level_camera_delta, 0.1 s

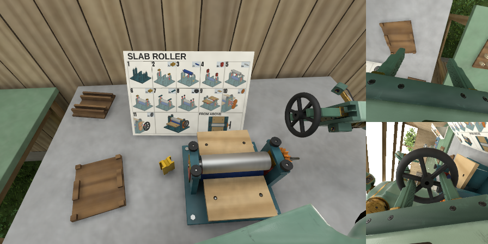R 315 337 285, -100 -4 -3, -5 87 49, 48. L -398 260 88, 0 100 4, -100 0 1, 85. Base. Head -16 52. Camera 551, 0 79 61, 100 0 0

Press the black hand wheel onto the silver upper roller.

R541542462502497497461 L500500500500500500500 B500500500
